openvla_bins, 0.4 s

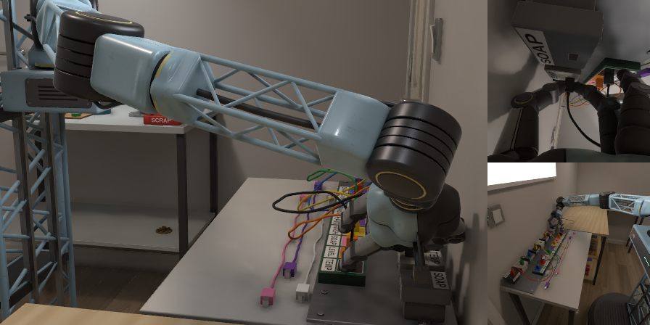R 243 115 905, 23 45 86, -97 5 23, 11, tips 0 -17 175, 30 95 176, 0 17 177, -30 96 176. Base. Camera 394, 0 -97 -22

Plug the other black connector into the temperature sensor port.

128 128 128 128 128 128 51 128 101 138 128 146 117 128 165 146 128 145 117 128 128 128
